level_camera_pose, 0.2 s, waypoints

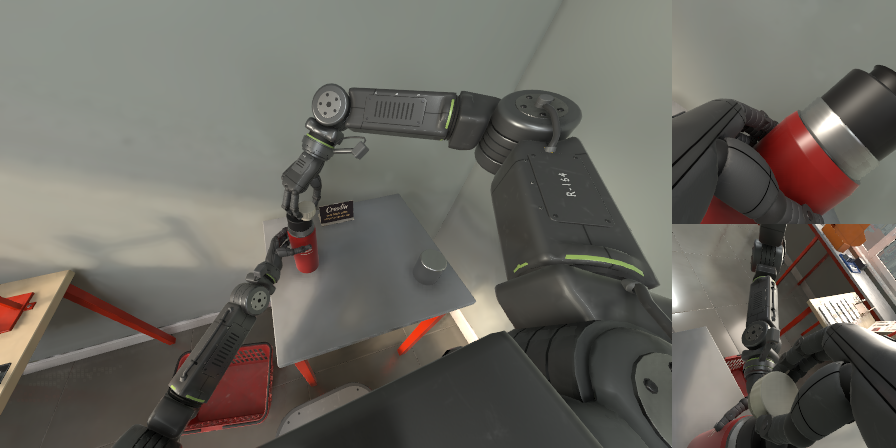R -65 345 349, 0 100 -1, -74 0 -67, 34, tips 12 16 104, 20 62 105, 5 62 105, -8 34 48, -18 34 43. L -97 497 386, 87 0 50, 50 0 -87, 69, tips 13 1 105, 18 -81 106, 4 -81 105, -10 -81 102, -23 -79 90. Base. Camera 643, 0 75 66, 100 0 0
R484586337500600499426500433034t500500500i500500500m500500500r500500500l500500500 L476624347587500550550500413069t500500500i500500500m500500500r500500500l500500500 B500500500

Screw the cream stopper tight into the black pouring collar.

R477589347500600500432500426019t501511498i499493499m500494499r499501499l500501500 L475624347587500550550500413054t499469498i499517501m499509500r499505501l500501501
